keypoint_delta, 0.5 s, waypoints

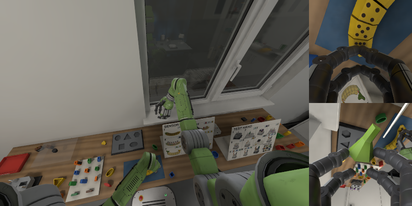R 37 587 441, -42 89 -17, 47 5 -88, 36, tips 18 -24 147, 18 28 147, -18 17 145, -18 -18 145. L 6 858 191, 16 98 14, -66 -1 75, 0, tips 19 2 145, 18 -7 145, -18 -4 145, -18 6 145. Base. Camera 921, 0 73 69, 100 0 0

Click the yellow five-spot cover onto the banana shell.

R500499499505500487492499513t500503498i498494499m500501500r500500500 L477509484500499504505499497t499479488i500530481m500529480r500472481 B500500500
